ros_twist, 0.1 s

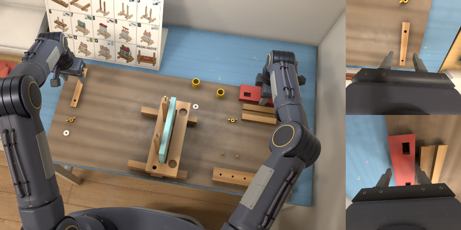R 659 -310 40, 0 0 -100, -100 -1 0, 65. L 578 356 89, 0 0 -100, 0 100 0, 52. Base. Camera 110 -91 1166, 34 7 -94, 18 -98 -1

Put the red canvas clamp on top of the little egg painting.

right_twist: {linear: {x: 0.006, y: 0.000, z: -0.013}, angular: {x: 0.00, y: 0.00, z: 0.00}}
right_gripper: {position: 0.065}
left_twist: {linear: {x: 0.000, y: 0.000, z: 0.000}, angular: {x: 0.00, y: 0.00, z: 0.00}}
left_gripper: {position: 0.052}
cmd_vel: {linear: {x: 0.000, y: 0.000}, angular: {z: 0.00}}
